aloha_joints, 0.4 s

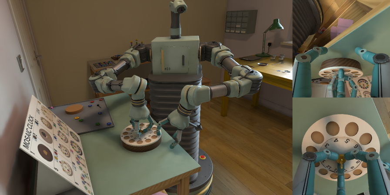R joints 75 28 -75 97 -145 122 147, 510 -123 837, 0 0 -100, 55 84 0, 18, tips 0 -17 132, 15 8 132, -16 8 132. L joints 78 25 -86 90 -110 80 64, 522 10 830, -3 -42 -91, 90 39 -21, 80, tips 0 48 147, 42 -24 147, -42 -24 146. Torso joints 298. Base. Camera 1308 112 1368, -89 -22 -39, -21 97 -6
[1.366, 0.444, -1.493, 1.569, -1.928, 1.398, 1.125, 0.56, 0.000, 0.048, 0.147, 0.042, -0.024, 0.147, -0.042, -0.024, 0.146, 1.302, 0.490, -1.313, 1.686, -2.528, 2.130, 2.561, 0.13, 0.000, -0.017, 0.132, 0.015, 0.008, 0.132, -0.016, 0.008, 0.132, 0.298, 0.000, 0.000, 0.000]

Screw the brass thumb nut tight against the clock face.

[1.368, 0.436, -1.505, 1.562, -1.938, 1.404, 1.131, 0.54, 0.000, 0.048, 0.146, 0.041, -0.024, 0.147, -0.037, -0.020, 0.147, 1.304, 0.490, -1.313, 1.684, -2.527, 2.130, 2.559, 0.19, 0.000, -0.021, 0.132, 0.020, 0.011, 0.132, -0.019, 0.010, 0.133, 0.297, 0.000, 0.000, 0.000]
